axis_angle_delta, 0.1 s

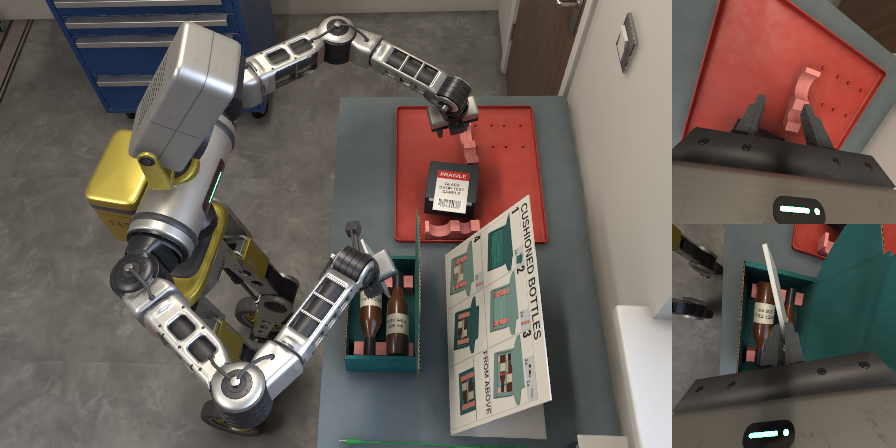R 437 -46 187, 11 38 -92, 81 50 30, 5. L 529 428 109, 1 31 -95, 92 37 13, 50. Base. Camera 587 -654 1438, -18 49 -85, 97 23 -7

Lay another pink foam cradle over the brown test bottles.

right position: 0.8 -1.8 -0.8; rotation: -0.07 0.67 -0.74 9.4; gripper: 0.4
left position: 2.3 3.3 -1.8; rotation: 0.95 0.10 -0.31 9.8
base: 0.0 0.0 0.0
